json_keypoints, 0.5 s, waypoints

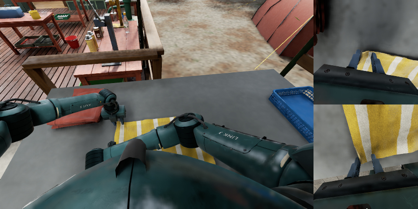R 248 153 810, 0 0 -100, 0 -100 0, 33. L 516 147 810, 0 -1 -100, 0 -100 1, 33. Base. Head -8 50. Camera 106 -11 1430, 64 -9 -77, -14 -99 0
{"right": {"points": [247.8, 153.3, 930.1, 247.5, 179.3, 809.9, 247.7, 126.3, 810.2]}, "left": {"points": [516.9, 148.9, 930.2, 516.4, 120.9, 810.5, 516.2, 173.5, 809.8]}, "base": [0.0, 0.0, 0.000], "head": [-0.141, 0.874]}

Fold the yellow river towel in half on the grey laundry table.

{"right": {"points": [247.5, 183.2, 932.1, 247.5, 209.1, 812.0, 247.7, 156.1, 812.3]}, "left": {"points": [517.7, 180.1, 933.1, 517.3, 152.1, 813.5, 517.0, 204.7, 812.7]}, "base": [0.0, -0.1, 0.000], "head": [-0.140, 0.874]}
